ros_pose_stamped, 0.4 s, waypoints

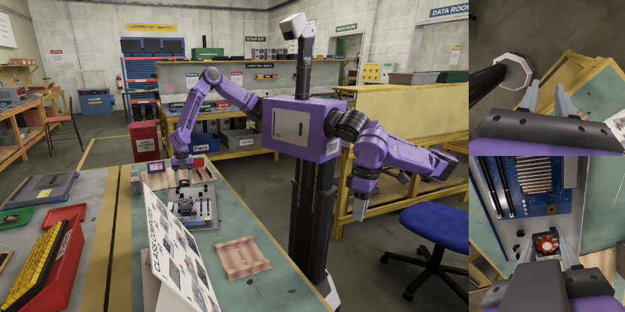R 502 -299 86, 0 0 -100, 87 -49 0, 48. L 329 420 176, 0 0 -100, 99 17 0, 33. Base. Camera 1037 676 599, -62 -71 -34, -75 66 -2
right_pose: {position: {x: 0.5022, y: -0.2987, z: 0.0860}, orientation: {x: 0.864, y: 0.503, z: -0.002, w: 0.000}}
right_gripper: {position: 0.0475}
left_pose: {position: {x: 0.3293, y: 0.4197, z: 0.1756}, orientation: {x: 0.644, y: 0.765, z: 0.000, w: 0.001}}
left_gripper: {position: 0.0328}
base: {forward: 0.0000, left: 0.0000, turn_left: 0.000}

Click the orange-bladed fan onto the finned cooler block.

right_pose: {position: {x: 0.5572, y: -0.2084, z: 0.1029}, orientation: {x: 0.883, y: 0.469, z: 0.001, w: -0.001}}
right_gripper: {position: 0.0376}
left_pose: {position: {x: 0.3293, y: 0.4198, z: 0.1755}, orientation: {x: 0.644, y: 0.765, z: -0.001, w: 0.001}}
